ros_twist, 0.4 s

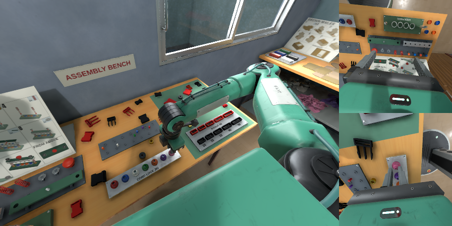R 364 -152 53, 0 0 -100, -100 -10 1, 16. L 386 401 286, -1 0 -100, 0 100 0, 110. Base. Camera 126 -32 571, 61 -28 -74, -42 -91 0

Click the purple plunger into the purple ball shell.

right_twist: {linear: {x: 0.160, y: 0.066, z: 0.010}, angular: {x: 0.00, y: 0.00, z: 0.32}}
right_gripper: {position: 0.016}
left_twist: {linear: {x: 0.000, y: 0.000, z: 0.000}, angular: {x: 0.00, y: 0.00, z: 0.00}}
left_gripper: {position: 0.110}
cmd_vel: {linear: {x: 0.000, y: 0.000}, angular: {z: 0.000}}
